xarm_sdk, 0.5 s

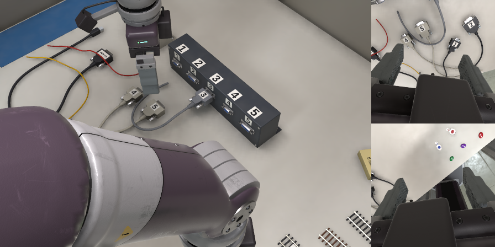R 410 55 980, 0 0 -100, 0 -100 0, 94. L 338 426 962, 0 0 -100, 0 -100 0, 94. Camera 393 -97 1524, 0 57 -82, 100 -7 -5
right.set_servo_cartesian([410.2, 55.1, 980.3, 179.9, 0.1, 0.0])
right.set_gripper_position(850)
left.set_servo_cartesian([337.7, 425.6, 962.5, 179.9, 0.1, 0.0])
left.set_gripper_position(850)

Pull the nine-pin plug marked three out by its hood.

right.set_servo_cartesian([410.6, 55.2, 980.4, 179.9, 0.1, 0.0])
left.set_servo_cartesian([352.8, 427.6, 952.0, 179.8, 0.2, 5.1])
left.set_gripper_position(506)
